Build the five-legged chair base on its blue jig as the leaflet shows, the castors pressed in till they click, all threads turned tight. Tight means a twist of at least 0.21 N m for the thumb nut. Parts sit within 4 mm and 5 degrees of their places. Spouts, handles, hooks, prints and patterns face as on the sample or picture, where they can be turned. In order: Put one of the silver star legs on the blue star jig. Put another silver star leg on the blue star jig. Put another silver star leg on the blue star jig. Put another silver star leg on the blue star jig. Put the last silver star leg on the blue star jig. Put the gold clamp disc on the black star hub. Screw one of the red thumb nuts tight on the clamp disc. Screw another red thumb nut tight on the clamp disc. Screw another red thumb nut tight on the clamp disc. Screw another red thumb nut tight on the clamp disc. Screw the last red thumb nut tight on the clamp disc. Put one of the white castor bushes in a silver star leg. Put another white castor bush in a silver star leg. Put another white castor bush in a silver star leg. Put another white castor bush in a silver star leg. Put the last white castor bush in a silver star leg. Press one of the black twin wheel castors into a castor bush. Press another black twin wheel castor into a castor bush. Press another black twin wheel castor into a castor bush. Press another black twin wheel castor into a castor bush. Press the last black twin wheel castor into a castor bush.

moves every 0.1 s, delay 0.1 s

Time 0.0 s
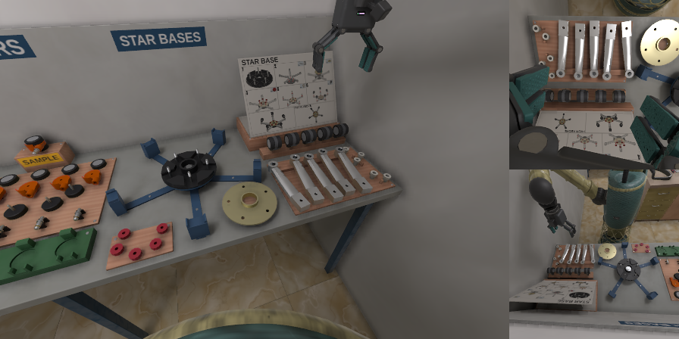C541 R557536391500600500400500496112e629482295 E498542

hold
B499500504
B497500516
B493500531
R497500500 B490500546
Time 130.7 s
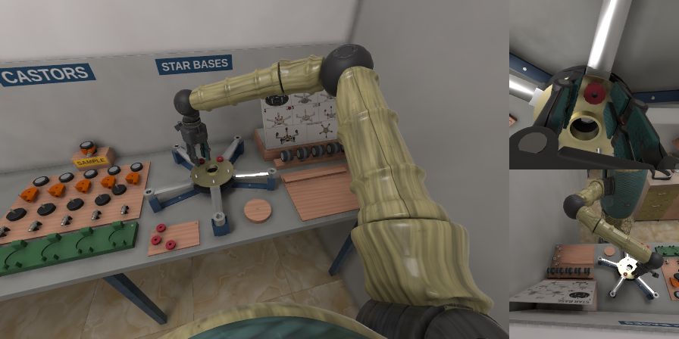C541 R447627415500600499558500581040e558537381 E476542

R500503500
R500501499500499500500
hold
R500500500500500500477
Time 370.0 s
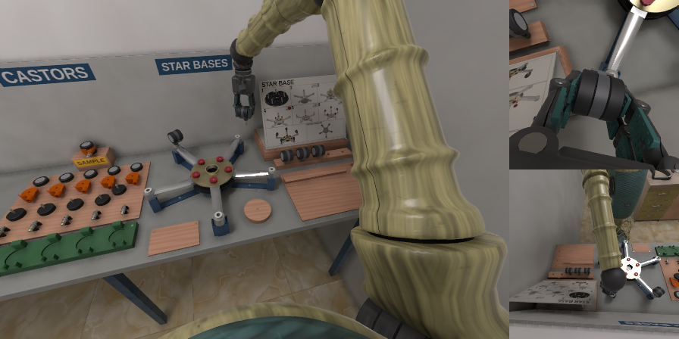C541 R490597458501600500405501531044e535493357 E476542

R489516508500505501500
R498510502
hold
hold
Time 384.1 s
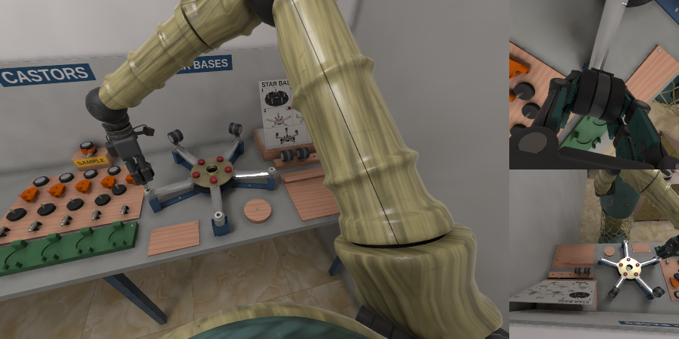C541 R411611373502600498554497416044e513495353 E476542

R500508500
R500507499
R500505500
hold
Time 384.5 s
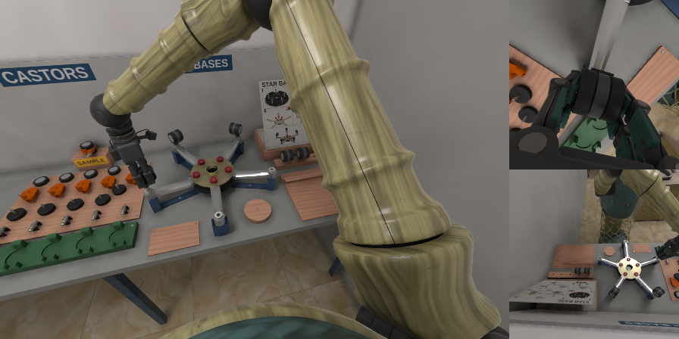C541 R411614373502600498554498416044e512496353 E476542

hold
hold
R500507500
R500515500
R500519500
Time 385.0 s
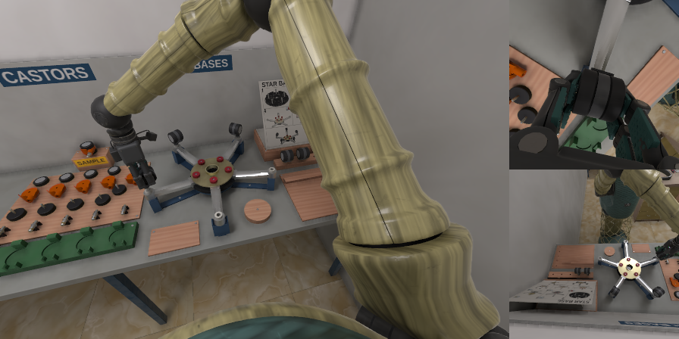C541 R411617373502600498554497416044e511498354 E476542

R500516500
R501517500
R501515500
R501507500
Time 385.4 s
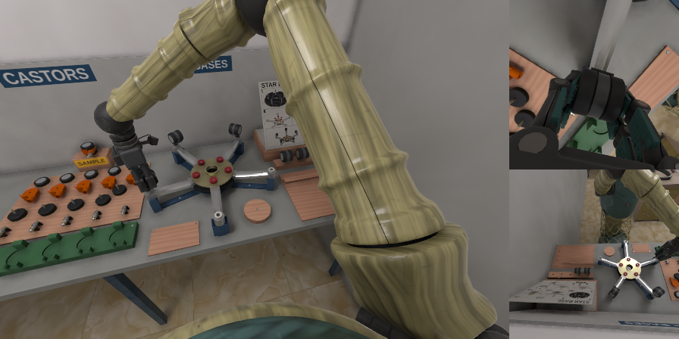C541 R410619374501600498554498416044e510498355 E476542

R501499500
R501497500
hold
hold
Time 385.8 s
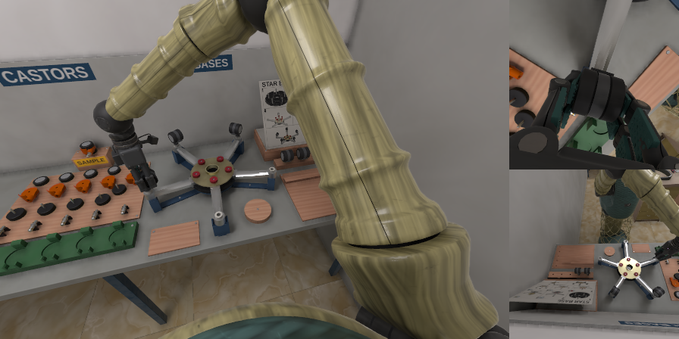C541 R411618373502600498554498416044e511497354 E476542

R500497500500500500512
hold
hold
R500500499
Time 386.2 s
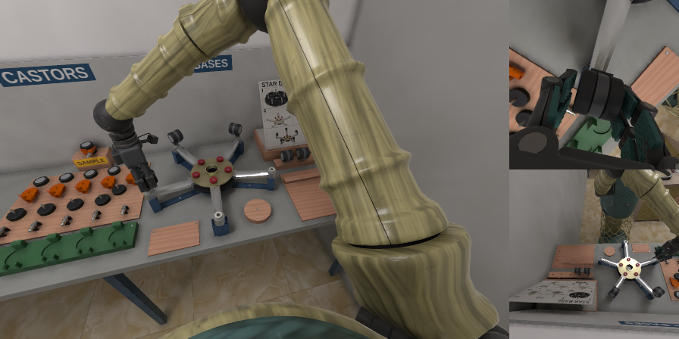C541 R411617374501600499554498416056e511497354 E476542

R500495499e504501502
R500485500e507497500
R503473502500502500500
R507462503500505500500
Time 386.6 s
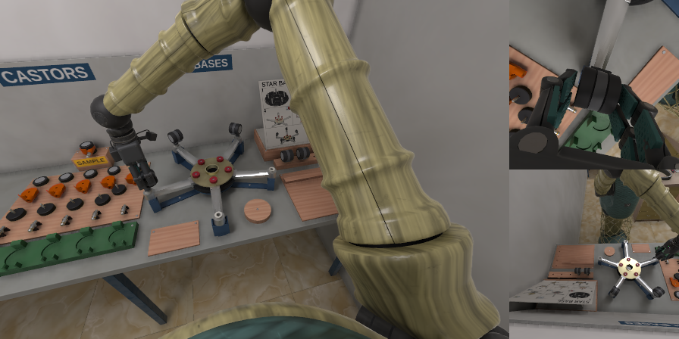C541 R411613373502600498554498416056e512496354 E476542

R518466507500509500500
R534479515500514500500
R546492521500517500500e536486499
R550499522500518500500e537489500
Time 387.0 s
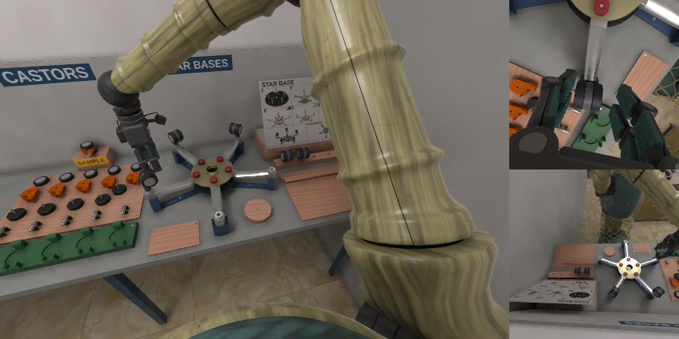C541 R422601379501600499539498408056e522488350 E476542

R549503521500517499500e533491498
R549505520501517499500e531492497
R549506521501518500500
R549506521501518500500
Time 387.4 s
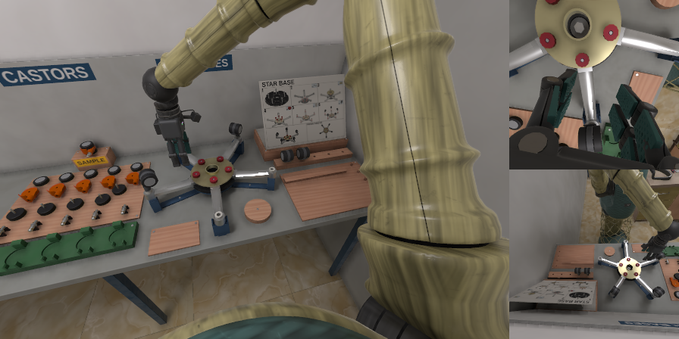C541 R447603389500600499509499400056e542483349 E476542

R548506521500517499500
R547506520500517499500e527496497
R548506521501518500500e528496497
R549506521501518500500e526496495
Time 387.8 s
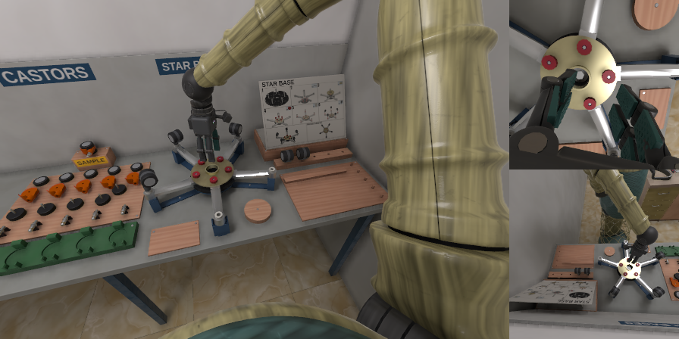C541 R466605397500600499485499401056e551481348 E476542

R549506520501518500500e525497495
R548506520501517499500e524498496
R548506521501517499500
R548506521501518500500
